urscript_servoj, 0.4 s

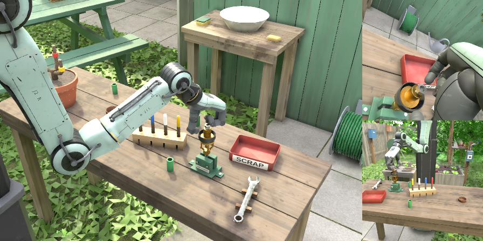R joints 32 4 114 3 -81 -4, 526 -245 184, 0 0 -100, 88 -47 0, 34, tips 21 20 134, 21 93 135, 8 52 89, -13 48 80. Torso joints 736. Camera -403 -672 911, 72 40 -56, 48 -88 -1
servoj([0.5605, 0.0744, 1.9832, 0.0456, -1.4131, -0.0619])
rq_move(180)
set_thumb([0.021, 0.020, 0.134])
set_index([0.021, 0.093, 0.135])
set_middle([0.008, 0.052, 0.089])
set_ring([-0.013, 0.048, 0.080])
set_torso([0.736])

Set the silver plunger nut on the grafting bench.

servoj([0.5436, 0.1001, 1.9499, 0.0359, -1.4027, -0.0487])
set_thumb([0.020, 0.020, 0.134])
set_ring([-0.013, 0.048, 0.079])
